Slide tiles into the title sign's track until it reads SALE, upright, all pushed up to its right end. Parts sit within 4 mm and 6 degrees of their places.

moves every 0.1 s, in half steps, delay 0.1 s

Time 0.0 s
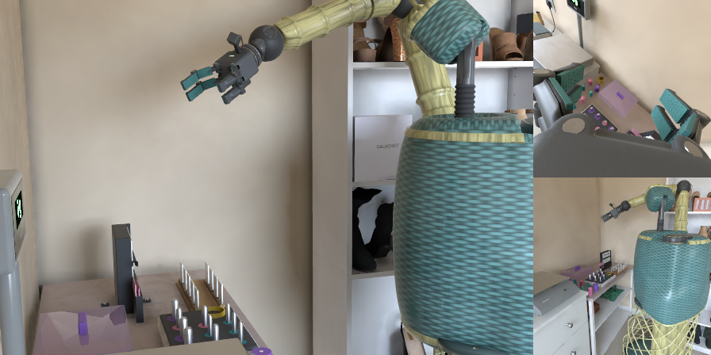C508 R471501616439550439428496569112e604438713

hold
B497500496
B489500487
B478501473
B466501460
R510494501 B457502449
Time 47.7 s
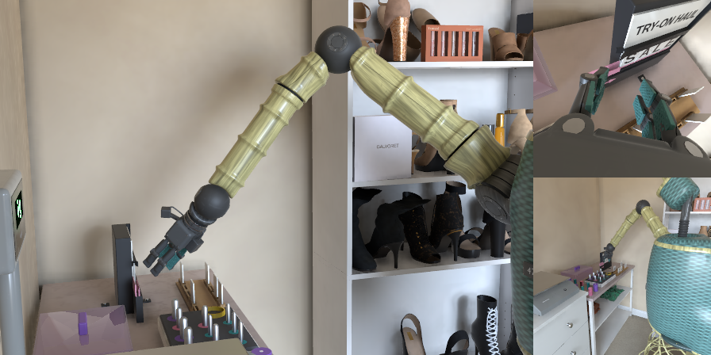C508 R439607655439573529544500590065e550476653

R581458490502500504535
R562468493502500502500
R542482496502500502500
R520494497
hold
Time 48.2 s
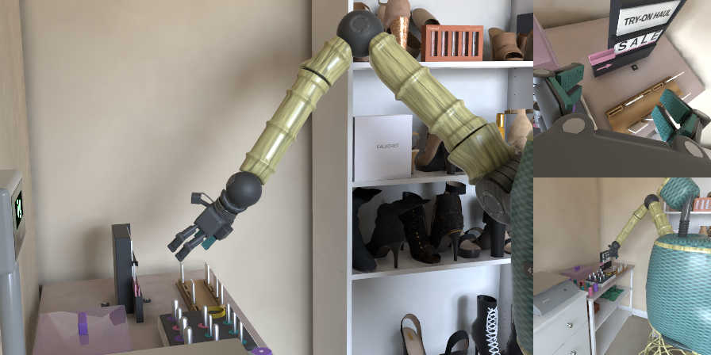C508 R456599653436571530543500590112e564466661

R500498498
hold
hold
hold
hold
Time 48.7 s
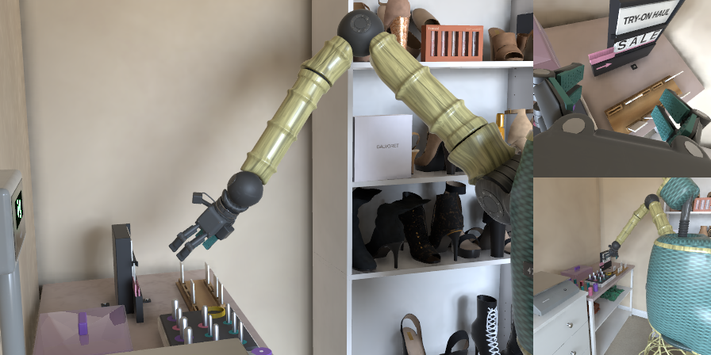C508 R456599653436571530543500590112e565465661

hold
hold
hold
hold
hold
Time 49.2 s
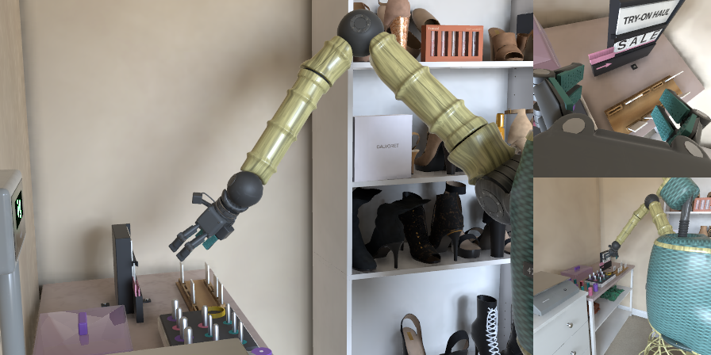C508 R456599653436571530543500590112e565465661

done
